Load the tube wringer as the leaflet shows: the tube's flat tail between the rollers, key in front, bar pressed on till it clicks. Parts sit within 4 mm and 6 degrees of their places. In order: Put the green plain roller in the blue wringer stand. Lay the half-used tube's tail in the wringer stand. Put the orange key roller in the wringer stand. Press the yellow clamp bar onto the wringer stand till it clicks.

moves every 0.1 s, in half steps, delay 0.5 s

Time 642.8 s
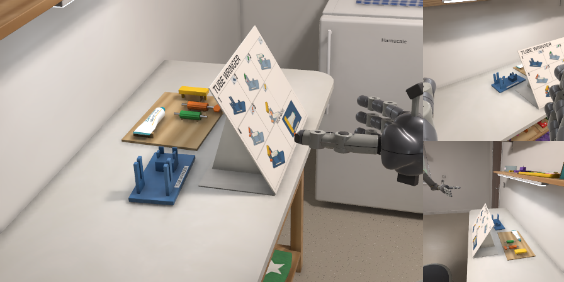C529 R548646519426508567567519572152t500408676i530590678m500590678r470590678e641569527

hold
B504500500
B513500500
B526500500
B538500500
B547500500
B554500500
B559500500
B561500500
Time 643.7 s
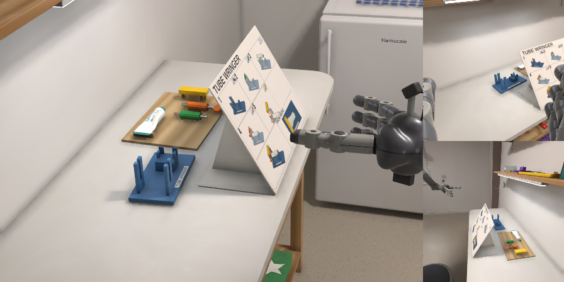C529 R545645518426508567567519572152t500408676i530590678m500590678r470590678e639569526

B560500500
B556500500
B548500500
B539500500
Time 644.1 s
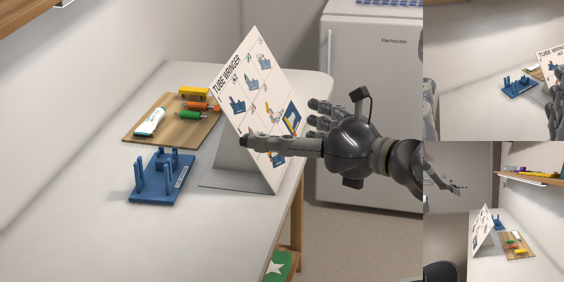C529 R523645517426508567567519572152t500408676i530590678m500590678r470590678e619569525

B529500500
B516500500
hold
hold
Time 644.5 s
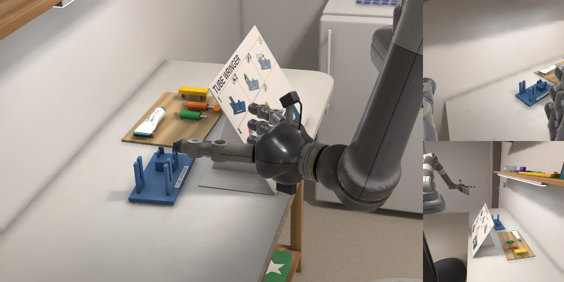C529 R496646516426508567567519572152t500408676i530590678m500590678r470590678e592569524

hold
hold
hold
Ri500505498r500505498
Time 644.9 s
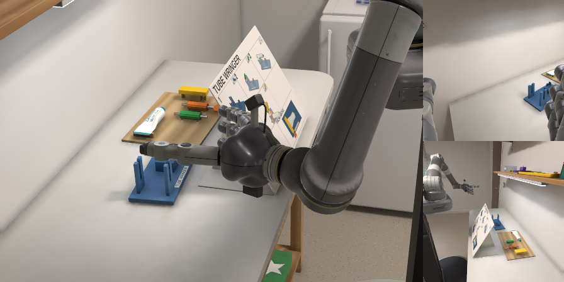C529 R485646515426509567567519571152t500408676i530590678m500590678r470590678e579569523

Ri500516492r500516492
R500500500i500522488r500522488
Ri500523486r500523486
Ri500516489r500516489
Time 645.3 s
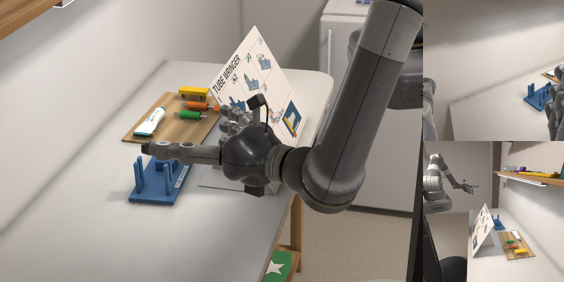C529 R486646515426508567567519572152t500408676i530590678m500590678r470590678e579569523

Ri500513490r500513490
Ri500509493r500509493
hold
R500500503498500501500t500504500m500497500
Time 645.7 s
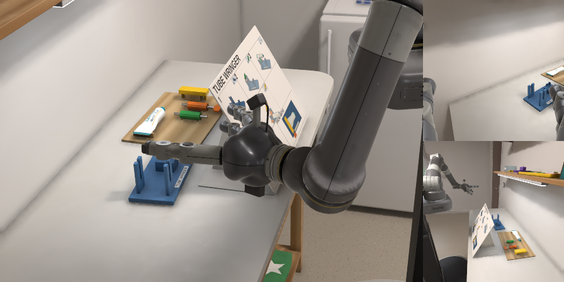C529 R486646515426508567567519572152t500408676i530607670m500590678r470607670e579569523

R494502518489506506500t500512500m500489500
R486504534477514510500m500488500
R477508551467522516500t500510499m500489499
R472512565458528520500t500508499m500490499
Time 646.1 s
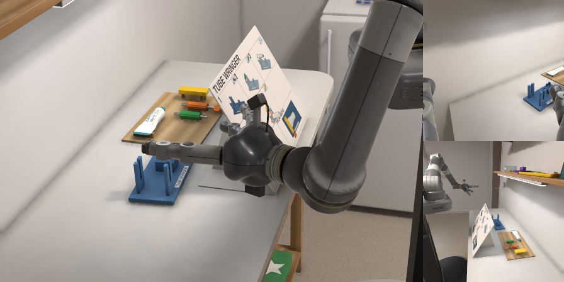C529 R486646515426508567567519572152t500407676i530624658m500590678r470624658e579569523

R468518576451534525500t500507500m500489500
R464520584448538531500t500507500m500488500
R463524590447542533500t500507500m500488500
R465526591450544534500t500507500m500488500
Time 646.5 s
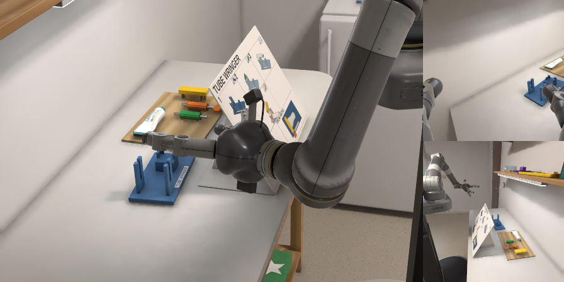C529 R484647520431513571571531563137t500418676i530625657m500579679r470625657e577568524

R466526593454546536500t500508500m500488500
R469528593457548536500t500508500m500488500
R471530593460548536500t500509500m500488500
R474530594461550538500t500509500m500488500
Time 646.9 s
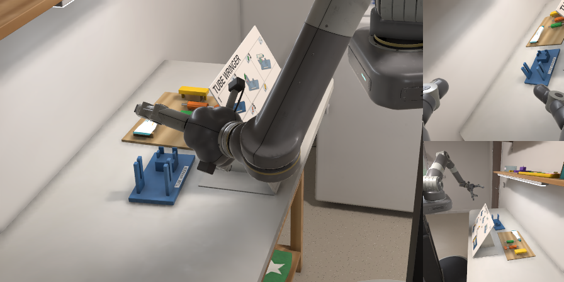C529 R477651538447528580572565525116t500426676i530625657m500565678r470625657e565563531

R477532594463552537500t500510500m500488500
R480532594466552537500t500510500m500488500
R483534595467554539500t500510500m500488500
R487534594470556539500t500509500m500495500
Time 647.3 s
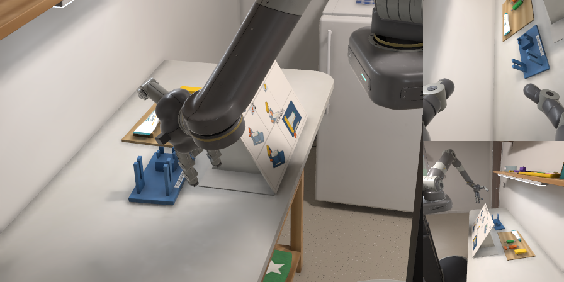C529 R470658559467544583550583475093t500434676i530625657m500551678r470625657e553559540

R489534593472558539500t500511500m500495500
R491534593474560538500t500512500
R495534591476560537500t500512500
R496532589477562538500t500512499
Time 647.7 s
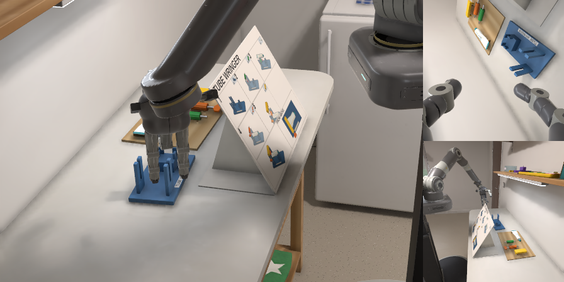C529 R465666580485559579506580441069t500445676i530625657m500537678r470625657e542557551

R497532586478562537500t500505499i500499501m500492498r500499501
R500532584480562536500t500503500i500500499m500499500r500499500
R501530583481564538500t500504499i500499500m500495499
R503528582483564536500t500503500i500501499m500504501r500501499
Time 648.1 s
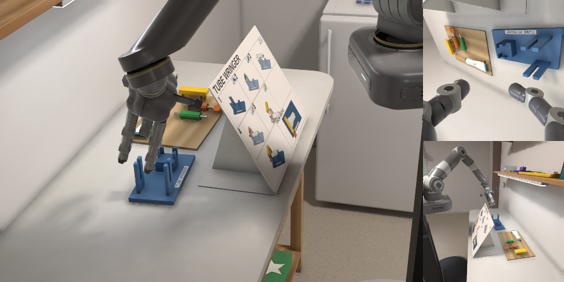C529 R463675600499572569454561435051t500457676i530625657m500531678r470625657e534555563

R505528578483564536500t500503500r500503497
R505528575484564535500i500503497r500503497
R502524574484566535500i500504496r500505496
R504524573484566535500r500503497
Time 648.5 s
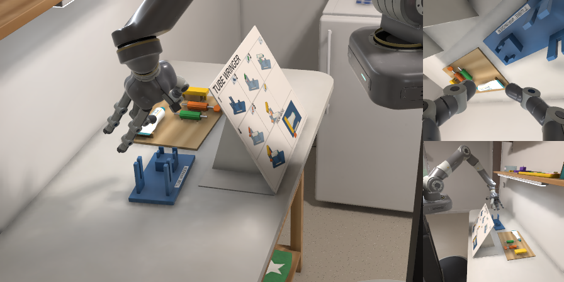C529 R463682619507583555414533462040t500464676i530623658m500527677r470623659e527555575

R505522572486566534500
R504520570486566534500r500505496
R503516569486566534500r500505496
R503514569486566534500
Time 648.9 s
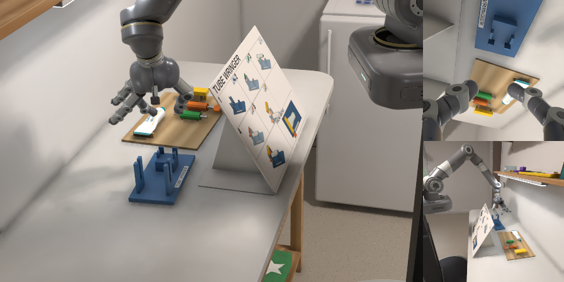C529 R463689636508591540401504509040t500467676i530621660m500530678r470620661e523554587

R505512572485566532500
R506512576485566532500
R513510581485566532500
R519508586485566532500
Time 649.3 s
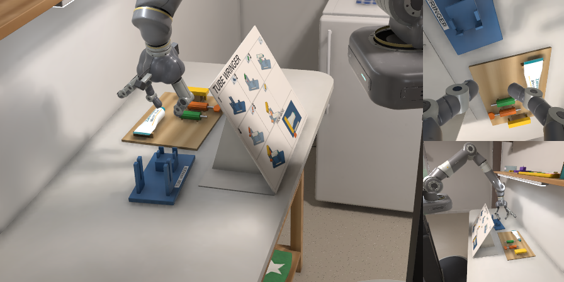C529 R463694652501596528421484559040t500467676i530621660m500530678r470621660e521554600

R526508589486564531500
R532506589487558528500
R535506577490544523500
R534504563492532519500
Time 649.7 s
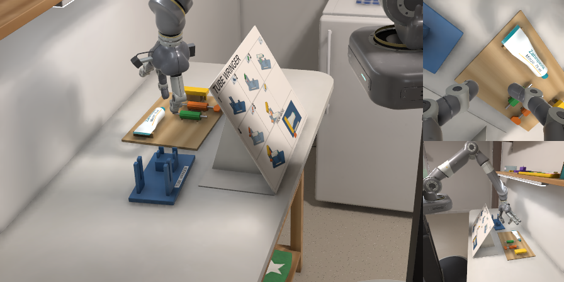C529 R464697668489597519467478592040t500467676i530621660m500530678r470625657e521554614

R526504543495518514500
R521504530497508510500
R512502516
R506500508500502503500
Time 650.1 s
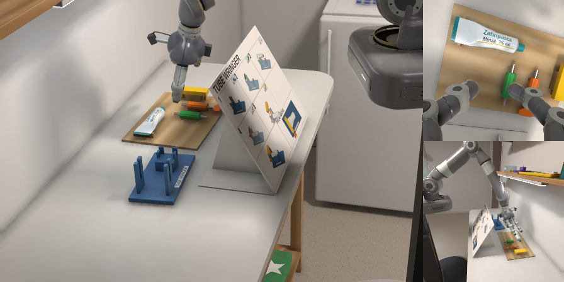C529 R470699688477596518517486598040t500467676i530621660m500530678r470625657e527553634

hold
R500502500
hold
R500500500
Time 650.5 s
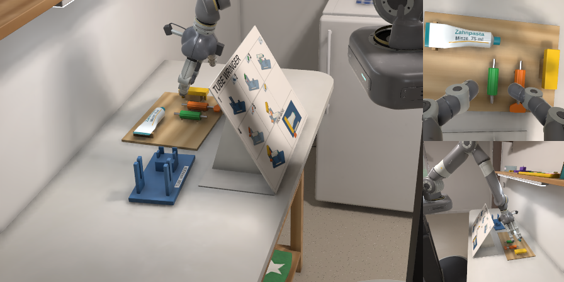C529 R475700697470594518531492595040t500467676i530621660m500530678r470625657e535552649

hold
hold
R500516500t500503500i500503497m500497500
R498532501t500504499m500493498r500498501
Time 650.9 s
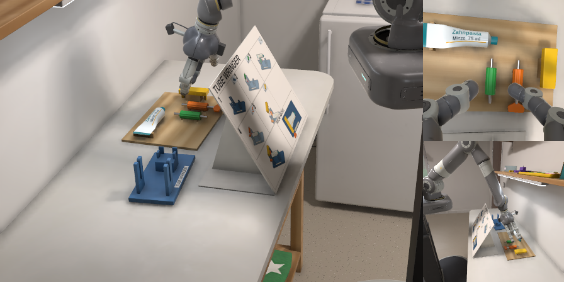C529 R476700698470594518531492595040t500467676i530621660m500530678r470625657e537552651

R498544504t500503500m500497500r500499500
R497550505t500506499i500503497m500491498r500498502
R496554501t500499501i500504496m500501501r500502499
R497552502500502500500t500499501i500505496m500502501
R496546501
R496538501t500499500
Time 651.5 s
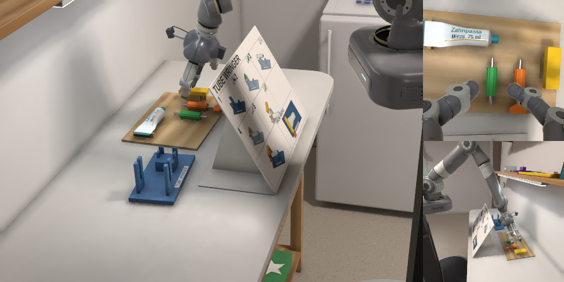C529 R476703698470594518531492595035t500469676i530621661m500528678r470624657e536554653

R498530501i500504496
R498520501
R498510501
Ri500504496
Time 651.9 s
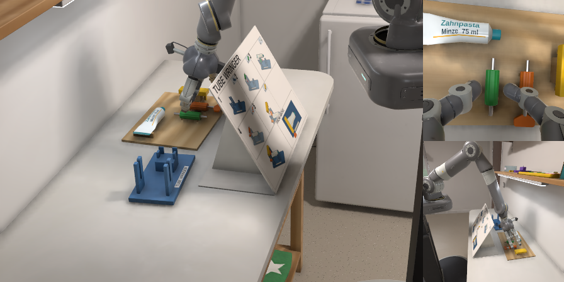C529 R475715699470594518532492595030t500471676i530620661m500525678r470625657e533563659

Ri500503497
hold
Rt500504500m500496500
R502504499t500511500m500489500
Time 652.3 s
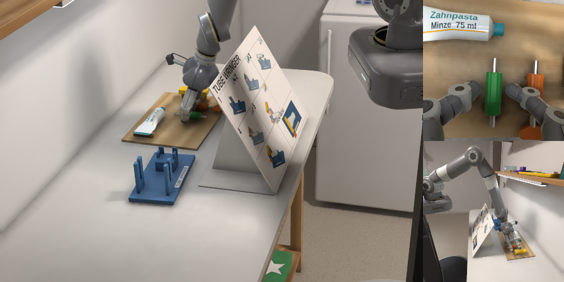C529 R474722699470594518532492594033t500470676i530622659m500527678r470624657e531569663

Rt500512500m500489500
R501506502t500506498i500503498m500491497r500499501
Rt500509495i500499500m500482491r500496503
Rt500516492i500496504m500470484r500493506
Rt500519492i500492506m500469484r500492507
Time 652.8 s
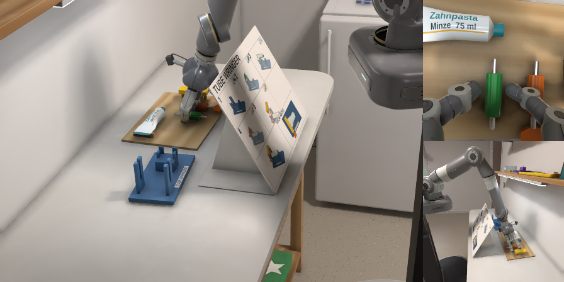C529 R474722699470594518532492594032t500471676i530621660m500526678r470624657e531569663

Rt500520492i500492506m500468485r500492506
Ri500492506r500492506
Ri500508493r500505496
Ri500512490r500505496
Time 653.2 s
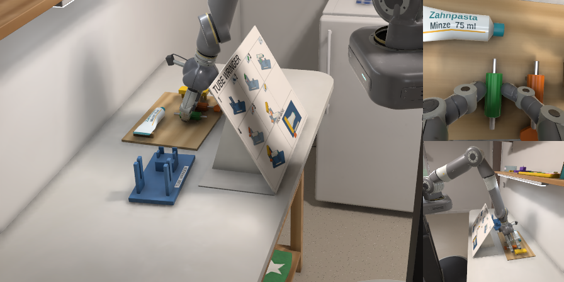C529 R474723699470594518532492594018t500478675i530621660m500519678r470623659e531569663

Ri500512490r500505496
Ri500508493r500505496
Rr500509492
Ri500502499r500509492
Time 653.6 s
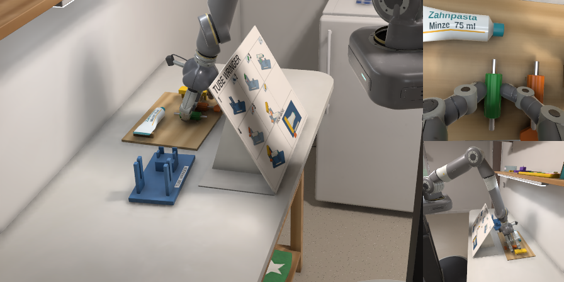C529 R474723699470594518532492594016t500479674i530613666m500518677r470610669e531569663

Rm500468484
hold
hold
hold
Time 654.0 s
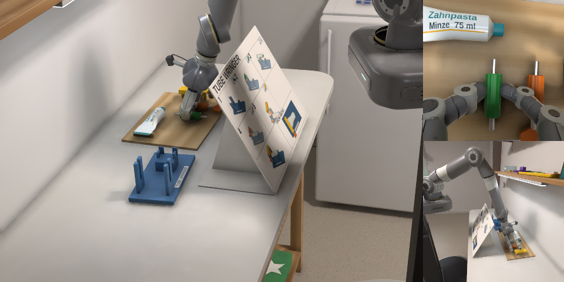C529 R474723699470594518532492594016t500479674i530625656m500518677r470616664e531569663

R500488497
R499474493
R496466475502498499500
R493468449
R488470426502498499500
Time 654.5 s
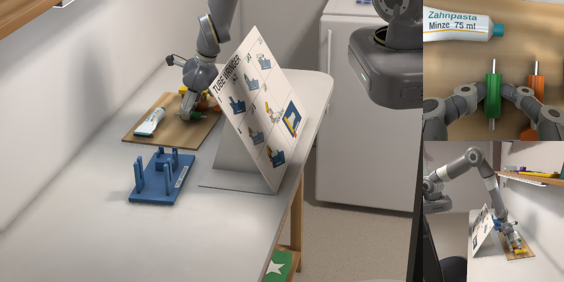C529 R474723699470594518532492594016t500479674i530627655m500518677r470620661e531569663

R484472411503496498500
R483474404503496498500
R482474400503496498500
R482472400502498496500
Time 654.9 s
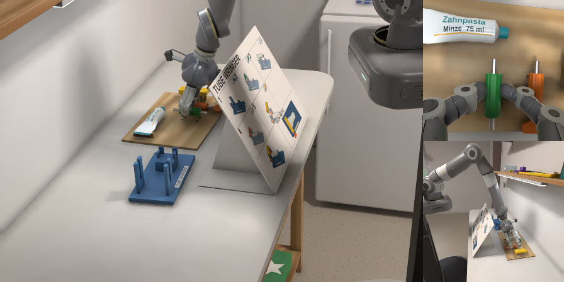C529 R473717695470594518531492595016t500479674i530627655m500518677r470620661e531565659

R481472398502498496500
R479474402503496498500
R481476408
R481476408504498499500
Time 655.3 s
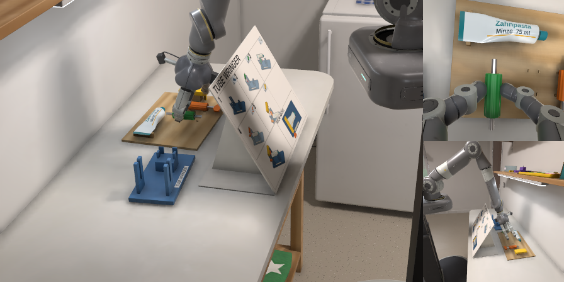C529 R470711675471594519529489595016t500479674i530627655m500518677r470620661e527557645

R482476405504496499500e506494381
R479476402503496500500e513498391
R480478406503496500500e517502392
R477482406504496499500e521510390
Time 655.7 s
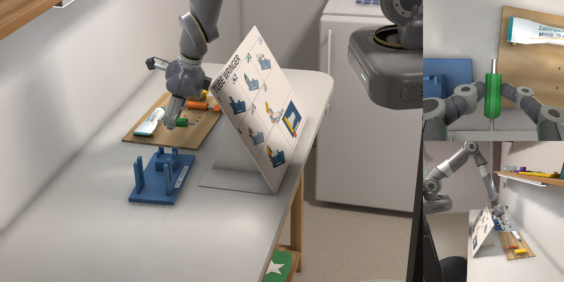C529 R466705653472594520526487596016t500479674i530627655m500518677r470620661e523552620

R476486402504496499500
R479492408
R482498422503498500500
R486504443503498500500
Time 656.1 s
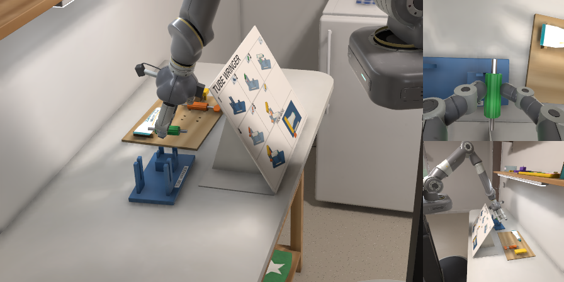C529 R462700632471593521524485596016t500479674i530627655m500518677r470620661e525550595

R492510463503498500500
R495512481
R498508491
R499502496
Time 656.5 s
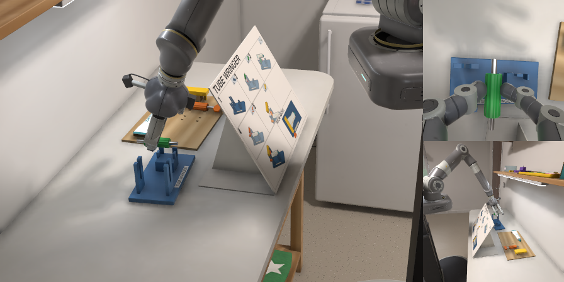C529 R457697611470593523522483596016t500479674i530627655m500518677r470620661e530553572

R499500498
hold
hold
R500500500
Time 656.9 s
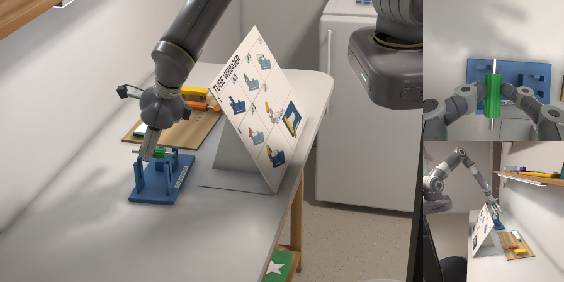C529 R456699604470592524521482596016t500479674i530627655m500518677r470620661e532558562

hold
hold
R498504501
R497512502
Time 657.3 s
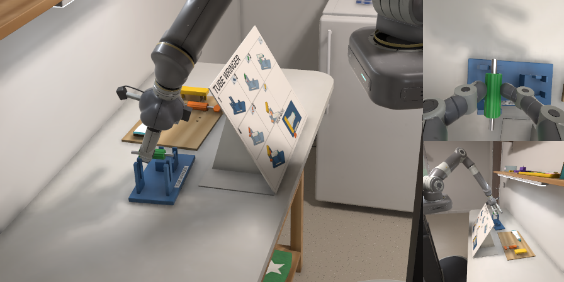C529 R455699603470592524521482596016t500479674i530627655m500518677r470620661e532558562

R498518501500502500500
R500520500
R500522500
R501524502
R501530502
R500536500
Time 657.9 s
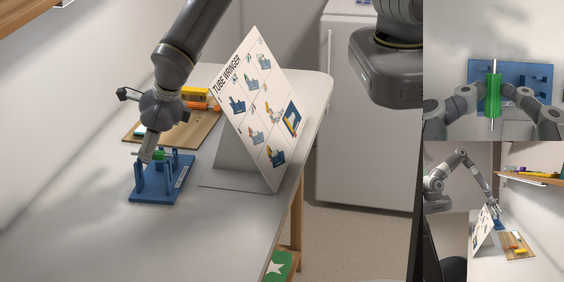C529 R455700604470592524521482596016t500479674i530627655m500518677r470620661e531559562

R500538500
R500534500
R500528500
R502520499
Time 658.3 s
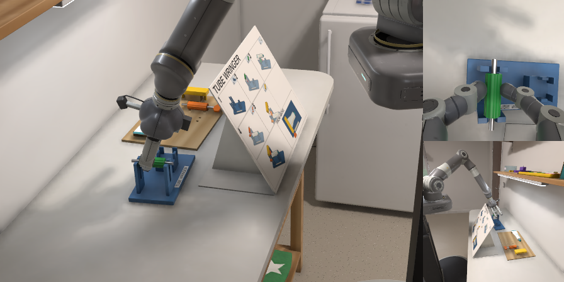C529 R455706604470592524522482596016t500479674i530627655m500518677r470620661e529562562

R500512500
hold
hold
R500500500t500514495m500477490r500504497
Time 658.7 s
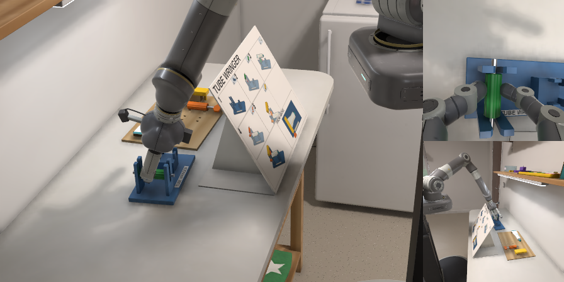C529 R455714604470592525522481596016t500479674i530627655m500518677r470620661e524567563

R500498500t500504499m500493498r500501499
Rt500499500m500501500r500499500
Rt500498500m500502500r500499501
Rt500497500m500503500r500497503
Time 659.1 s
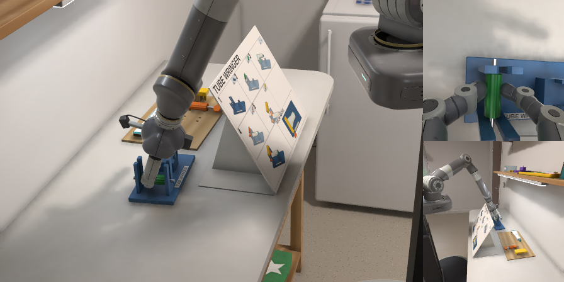C529 R455717604470592524522482596016t500479674i530627655m500518677r470620661e523569564

R500498500t500496500m500505500
R500486500t500486500i500499501m500514500r500502498
R500470500t500488501m500512501r500505496
R501452502
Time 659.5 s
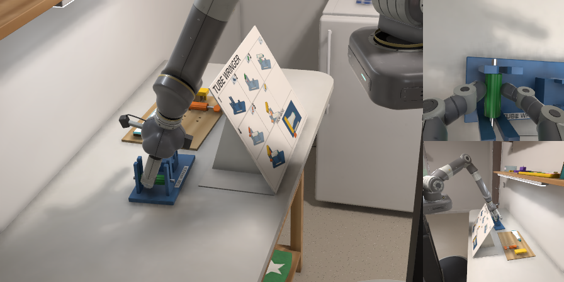C529 R455716604470592524522482596019t500478675i530627655m500520678r470620661e523569564

R501440502500498500500i500499501m500503500r500503497
R499438506498490501500r500502498
R501444514500482503500
R500458526500476503500
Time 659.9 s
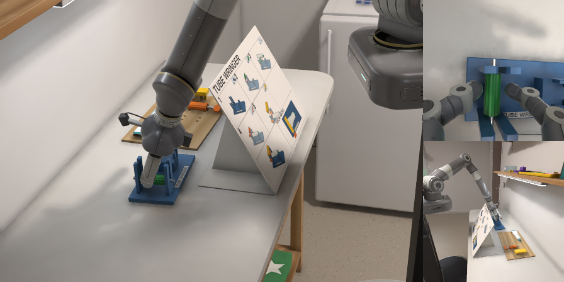C529 R455714604470592524522482596035t500470675i530626655m500529678r470620661e524568563

R499474531498474504500
R497484535497474505500
R496488536497478505500
R497490535498480504500
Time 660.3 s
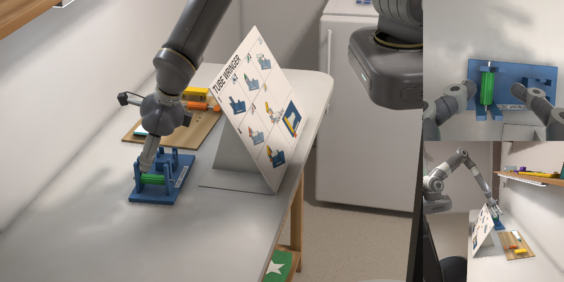C529 R455701604468592522517482597046t500464676i530625656m500534678r470624657e529559565

R497494535497478502500
R497496538497480502500
R498498542495480504500
R499500541495480504500
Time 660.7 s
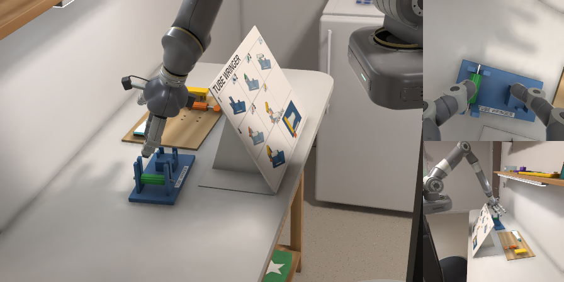C529 R455696611461591515498483599047t500464676i530625657m500534678r470624657e529548585

R499502544497480502500
R497504545497480502500
R497504548495480504500
R498504552495478504500
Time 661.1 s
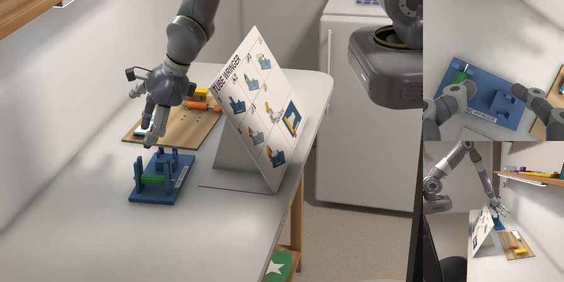C529 R454695619457590507482484597047t500464676i530625657m500534678r470624657e529545607

R499506557495478504500
R497508558494478505500
R498510562492476503500
R500512571492474503500
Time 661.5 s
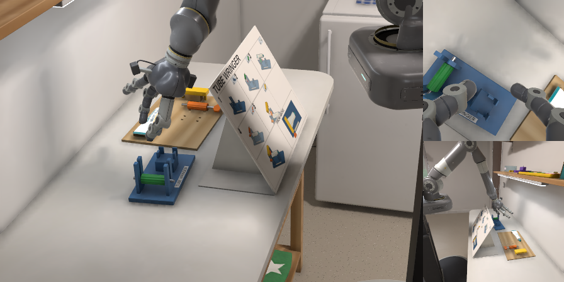C529 R453695629455589499467485593047t500464676i530625657m500534678r470624657e531546629

R499514577492472503500e553566611
R498516585492470503500
R497518591491468505500
R500518597491466505500
